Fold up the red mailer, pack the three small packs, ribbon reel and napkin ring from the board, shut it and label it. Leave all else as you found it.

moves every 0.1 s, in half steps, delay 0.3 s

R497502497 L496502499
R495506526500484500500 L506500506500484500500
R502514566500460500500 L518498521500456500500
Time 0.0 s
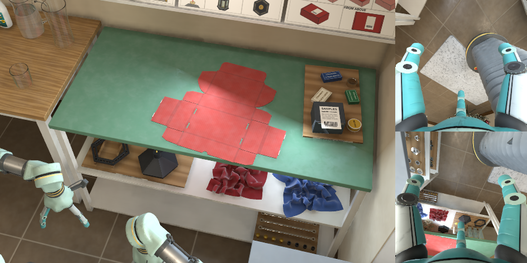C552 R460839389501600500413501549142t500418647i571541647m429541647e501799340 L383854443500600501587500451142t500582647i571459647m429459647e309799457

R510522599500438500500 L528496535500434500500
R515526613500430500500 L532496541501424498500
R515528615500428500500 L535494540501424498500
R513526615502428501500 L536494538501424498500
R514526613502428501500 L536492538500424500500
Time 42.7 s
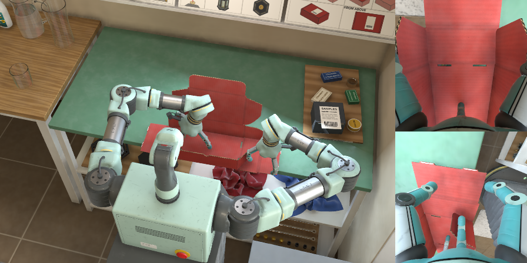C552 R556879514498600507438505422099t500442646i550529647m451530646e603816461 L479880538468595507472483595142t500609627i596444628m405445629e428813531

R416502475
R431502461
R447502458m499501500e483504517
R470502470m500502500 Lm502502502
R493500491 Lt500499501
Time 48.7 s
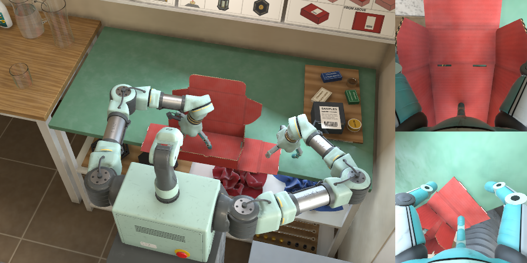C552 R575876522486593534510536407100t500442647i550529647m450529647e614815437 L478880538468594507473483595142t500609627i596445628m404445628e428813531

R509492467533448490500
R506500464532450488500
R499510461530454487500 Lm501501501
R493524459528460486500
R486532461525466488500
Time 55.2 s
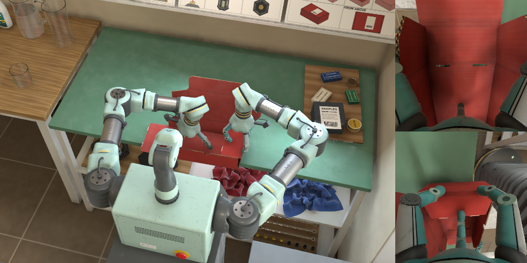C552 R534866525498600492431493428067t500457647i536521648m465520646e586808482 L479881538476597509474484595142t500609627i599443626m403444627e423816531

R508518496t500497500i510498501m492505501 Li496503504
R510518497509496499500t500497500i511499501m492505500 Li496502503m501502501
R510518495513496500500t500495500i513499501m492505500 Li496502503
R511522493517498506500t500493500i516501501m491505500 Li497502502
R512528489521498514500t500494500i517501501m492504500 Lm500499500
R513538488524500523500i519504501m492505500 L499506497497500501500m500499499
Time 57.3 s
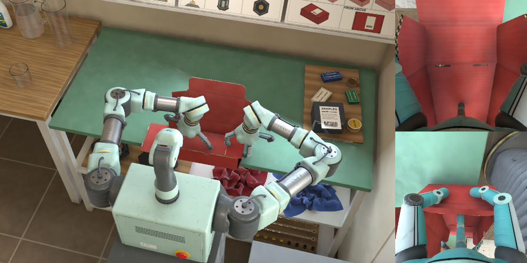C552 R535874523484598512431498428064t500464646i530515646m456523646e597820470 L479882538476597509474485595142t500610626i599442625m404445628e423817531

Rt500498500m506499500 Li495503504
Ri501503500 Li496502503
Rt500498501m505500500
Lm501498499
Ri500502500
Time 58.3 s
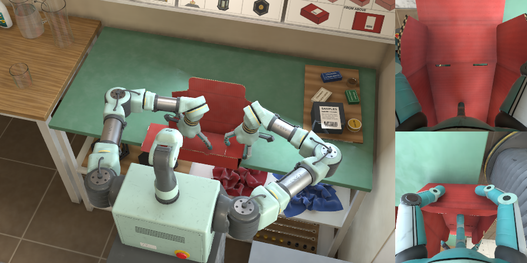C552 R535874523484598512431498428072t500457647i535518646m456523646e597820470 L479882538477597509474485595142t500609627i594446630m405445629e423817531

R487494506490496492500t500507499i491497499m509497500 L496514492492502506500
R492496504491498490500 Li503497497
R499502502492498487500t500507499i491497499m508496499 L498512493494502506500t500498501
R502506501493498485500t500507499i492497498m507496499 Li503497497
R504510501493498483500t500507499i492497498m506496499
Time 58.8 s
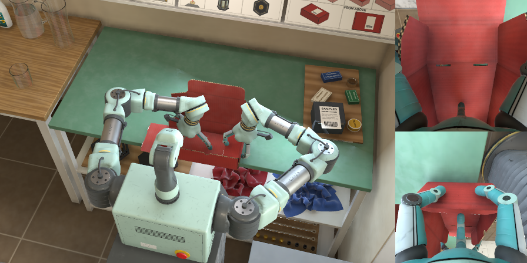C552 R533874524487599507432496427066t500460647i533517646m460523647e593818474 L479882538477597507474487596142t500610627i593446630m404445628e423817531

R504510501495500483500t500507499i491496498m507496499 Lt500498501
R504510501496500488500t500507498i491496498m508495498
R502510501496500492500t500508498i491496498m509495498 Li499501501m501496499
R504512501t500508498i490496497m509494498 Lt500499501
R504512501t500508499i490496497m509494498 Li498502502
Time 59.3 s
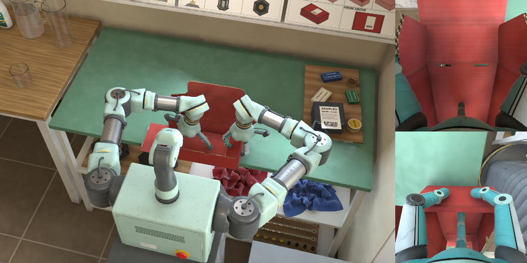C552 R534875525498600502432500427050t500468646i525513645m468519646e589815479 L479882538476597506474488596142t500608627i597443626m404445628e423817531

R504514501t500508499i490496497m509494498 Lt500500501
R503512499t500508498i489496497m509494497 Lm501497499
Rt500508498i489496497m510494497 Li500501500
Rt500509498i489496497m509494497
Rt500509498i489496496m509494497
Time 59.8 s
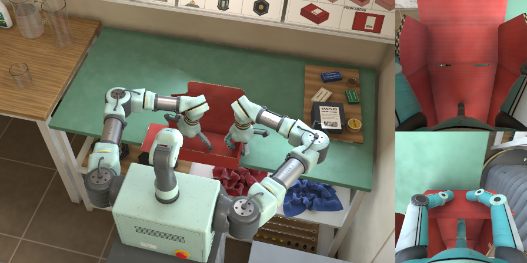C552 R536878525501600500432500427029t500477644i517508643m478514644e589816479 L479882538476597506474487596142t500609627i595445629m404444628e423817531

R497500501t500509497i488495495m510494496 Li501499499
Rt500506498i491498497m506496498 Lm501498499
R496498501500498500500t500502500i496501500m500499501
Rt500499502i500503502m496502503 Lm500498499
Rt500497502i502504503m494503503 Lt500498502
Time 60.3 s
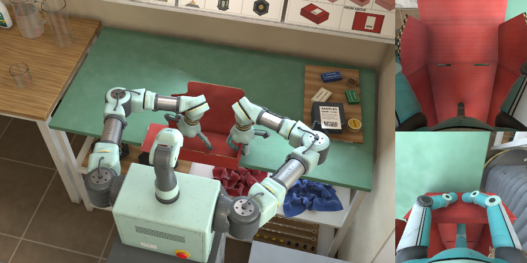C552 R536879525501600500432500427012t500484643i510503641m486509642e589817479 L479882538476597506474488596142t500610627i595446629m405444628e423817531

Rt500497501i502505502m494503502 Li500499500
Rt500497501i503505502m495502501
Rt500497501i502505502m496502501
Ri502504501 Lt500497502i498500502
Rt500498501 Li497501502
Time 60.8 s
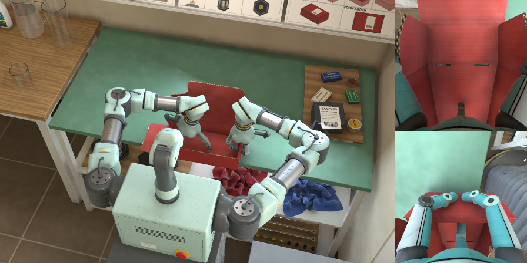C552 R536879525501600500432500427021t500482645i513504644m480512645e589816479 L479882538476597506474488596142t500610627i597444627m404445628e423817531

Ri501503501m499500501
Rt500504499i494499498m506496498 Li496502503
Rt500515493i480491489m520488490
Rt500524487i471485479m531482481
R498498499i472486479 Li501500499
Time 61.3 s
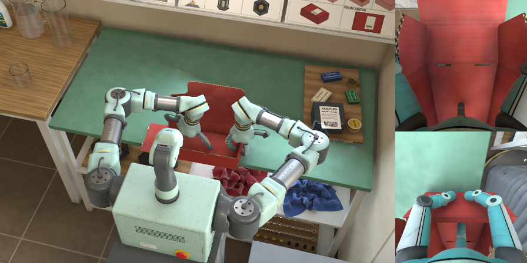C552 R536879525501600500432500427028t500479646i516507645m476514646e589817479 L479882538476597506474488596142t500609627i595445629m404445628e423817531

Rt500520489i476490483m521488486
R496494499t500519489
Rt500520488i477492483m522487484 Li502499498
R498496499t500520487i477492482m523486483 Li502498498
Rt500521487i476492481m524486482
Rt500521486i476491480m525485481 Li502498498
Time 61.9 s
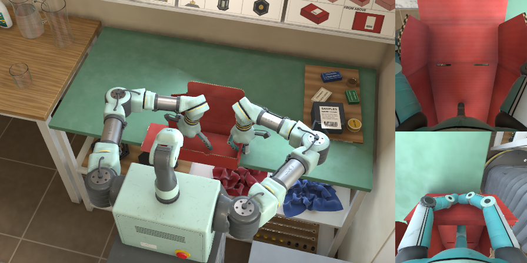C552 R537880525501600500432500427005t500489643i505498640m488507641e589817479 L479882538476597506474488596142t500609627i594446630m404445628e423817531

R498496499t500522485i475491479m525485480
R501498498i474490478m526484479 Li501499499
hold
hold
R503496499501500504500 Li499501501
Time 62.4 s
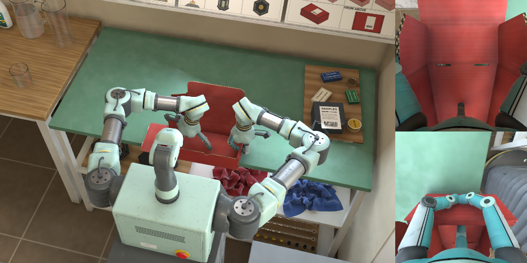C552 R537880525501600500432500427004t500489643i505498640m488507641e589817479 L479882538476597506474488596142t500609627i597444627m404445628e423817531

R505496498503500516500 Lm500499499
R505494498507500528500 Li498501501
R508494496509500535500t500522485 Lt500499502i499501501
R508492496508500537500m527484478
R507490498508500537500 Lm500498499
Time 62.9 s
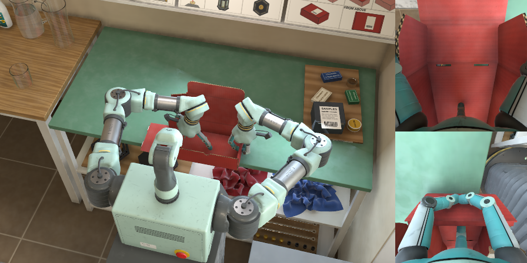C552 R537880525493600501432496427004t500490642i505498640m488507642e592819475 L479882538476597506474488596142t500609627i596445628m404445628e423817531

R507490498510500537500m528483476
R507488498510500537500 Lt500497502
R505490498510498533500
Rm530482474 Lt500496502m501499500
R500490500
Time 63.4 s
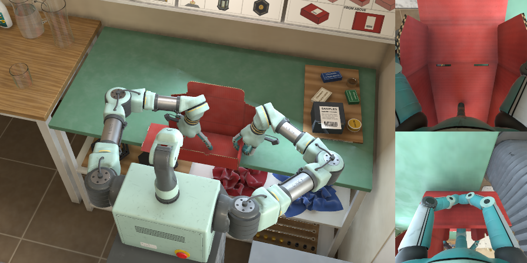C552 R538879524465593508435482426005t500490642i505498640m486509644e600828463 L479882538477597506474488596142t500610627i595445629m404444628e423817531

Rm531482473
R498492499501500503500
Lt500499501
Lt500500501
hold
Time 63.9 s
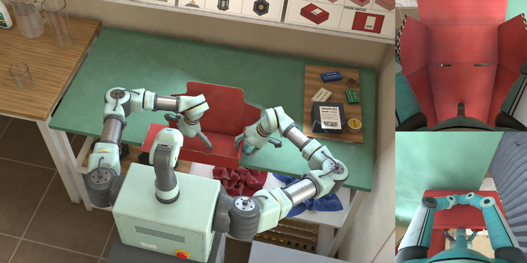C552 R538879524458590510437479426006t500490642i505499640m485509645e602830460 L479882538477597505474489596142t500607628i595445629m404444628e422817531

Lt500500501i501500500m502500501
Li501500499
R496496499498498493500
R494502500495498479500
R493506502492500468500
R491510501492500463500t500523485i472488477m532481472
R491512501490500463500 Lt500497502
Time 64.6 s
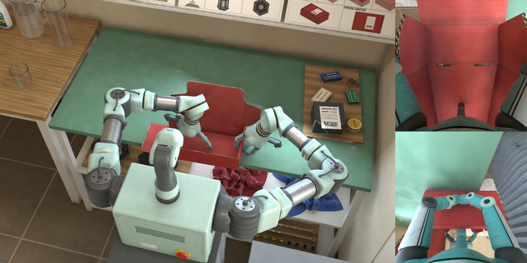C552 R538879524463592509436481426005t500490642i505498640m485509645e601828462 L479882538477597505474489596142t500610627i595445629m404445628e423817531

R492518499490500463500
R494524500490500463500t500523484m530482474 Li501500499
R494530500490500463500m530482475
R496530501491500471500m529483476
R496530499m528483477
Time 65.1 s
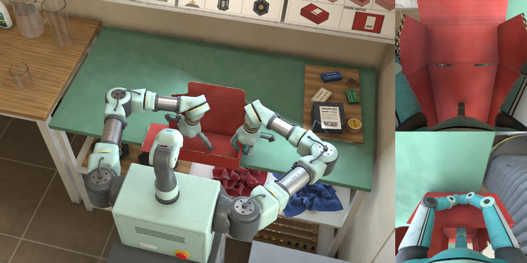C552 R537880525491600503432496427004t500491642i505498640m488508642e593820474 L479882537476597506474488596142t500609627i595445629m404445629e423817531

R499530497496498494500m528483478 Lm502498500
Ri472489476 Li502499498
hold
Lm502497500
Li502499498
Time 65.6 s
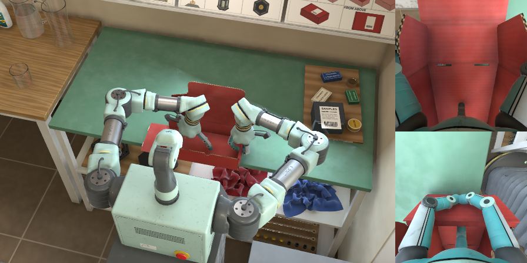C552 R537880525504600500432503427003t500491642i505498640m489508641e588817480 L479882537476597506474488596142t500609627i595445629m404446629e424817531

hold
R499532497
R499538497
hold
R499538497
hold
Li501499499m503498501
hold
Ri473488477m527483480
R499532497t500517489i479492484m522486486
R499524497497498501500t500501498i496502498m507495498
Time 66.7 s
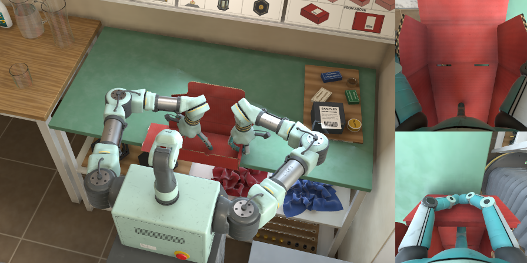C552 R537880525504600501432503427003t500491642i505498640m489508640e588817480 L479882537476597506474488596142t500609627i596444628m404445628e424817531

R499518497t500487504i513511506m493503506 Lt500499501i499501501
R501510498497498503500t500484504i517513506m489505506
R499496497t500484505i517514507m489506506 Li498501502
R499482496501500504500t500491502i511509503m491505503 Li499501501
R499484496t500498500i504504501m494503501
Rt500502499i500501500m498501500 Li499502501
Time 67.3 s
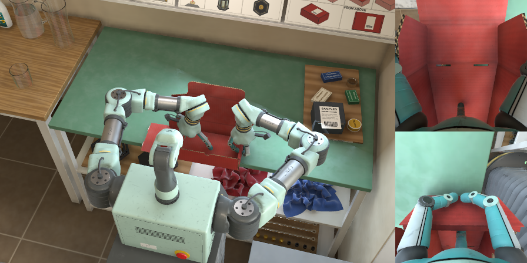C552 R537882525502600499433501426025t500478646i516507645m481511646e589818479 L479882538476597505474488596142t500609627i596444628m405444628e423817531

Rm501499500
Rm503498499 Lm502500501
Rm504497499
Rm505497498
Rm506497498 Li501499499
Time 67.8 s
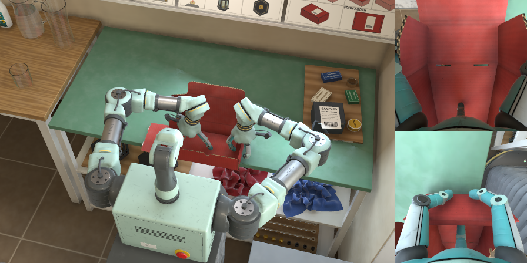C552 R537880525500600500432500426039t500475646i522513647m473516648e590817478 L479882538476597505474488596142t500609627i594446630m405444628e423817531

Rm506497498 Li502499498
Rt500501500i499499500m504498498
Rt500504500i496498500m502499499 Li502499498
R499496497
Rt500502500i498499500
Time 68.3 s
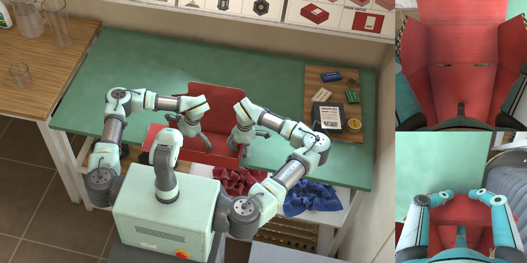C552 R537880525500600500432500426037t500475646i522513646m475514647e590817478 L479882538476597505474488596142t500609627i595446629m404445628e423817531

Rt500507497i489494495m514492495 Li502499498
Rt500518491i476486485m527485485
Rt500528483i466480472m538478472 Li502499498
R500498500i473485477
Rt500515492i482493488m524486484
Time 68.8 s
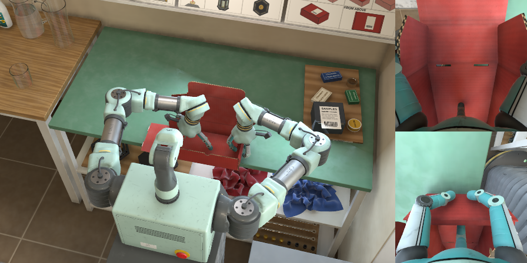C552 R537880524500600500432500426024t500481645i515509645m479512646e590817478 L479882538476597506474488596142t500609627i595445629m404445628e423817531

Rt500508497i489497495m517490491 Li501499499
Rt500506498i491499497m515492493 Lm502500501
Ri492499497m513492493
R498498499t500502499i497502500m508495496
Rt500499500i501504501m504497498 Li499501501
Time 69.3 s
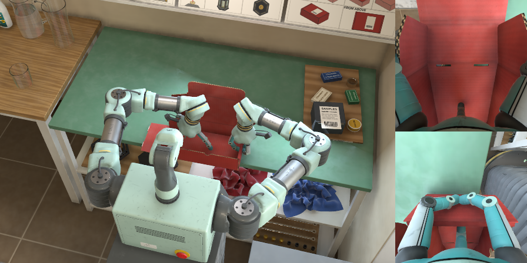C552 R537880524500600500432500426005t500490642i506500639m487508643e590817478 L479882538476597506474488596142t500609627i597444627m404445628e423817531

Rt500498501i502505502m503498499
Rt500506497i492499496m513492493 Li498501502
Rt500516490i481492486m524486482
Rt500519487i477489481m528484477
Rt500521486i475488479m531482475 Lt500499502
Rt500522486i474488478m532481474 Li498501502
Li498502502
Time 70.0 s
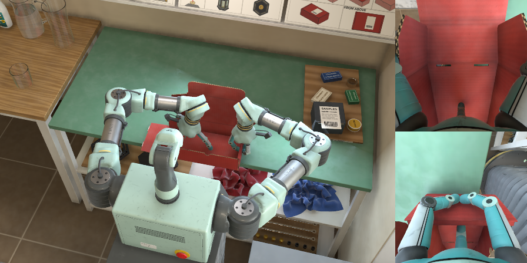C552 R537880524500600500432500426005t500490642i506500640m487508643e590817478 L479882538476597506474488596142t500609627i597444627m404445628e423817531

hold
Rt500522485m532481473 Lt500497502i498502502
hold
R496498499 Lt500496503
hold
hold
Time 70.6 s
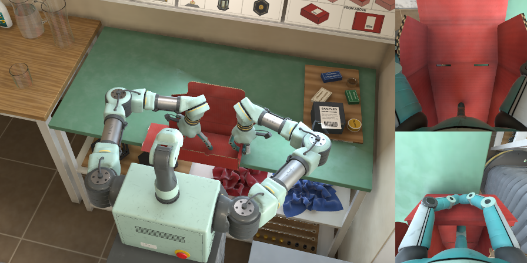C552 R537880524500600500432500427004t500491642i506500640m488507643e590817478 L479882538476597506474488596142t500610627i595446629m404445628e423817531

R498496499501500509500 Li500499500
R501496498505500521500
R503494499508500530500
R503492497509498535500
R505492498508498537500i474489477m532481472
R505490498508500537500 Lt500497502
